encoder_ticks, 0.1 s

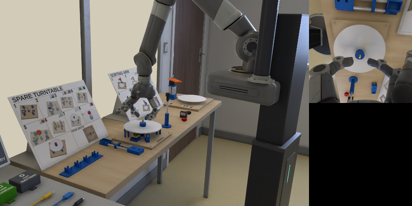R joints -32 41 -13 120 19 23 -19, 482 165 905, 1 1 -100, 98 21 2, 36, tips 0 -31 158, 30 125 157, 0 29 160, -30 120 161. Torso joints 884. Base. Camera -430 1189 1356, 61 -75 -27, -77 -64 3
1680,2514,1905,3417,2269,2314,1831,36,0,-31,158,30,125,157,0,29,160,-30,120,161,884,0,0,2048

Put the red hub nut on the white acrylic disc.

1676,2469,1882,3429,2231,2357,1817,36,0,-31,158,30,125,157,0,28,160,-30,125,156,884,0,0,2048
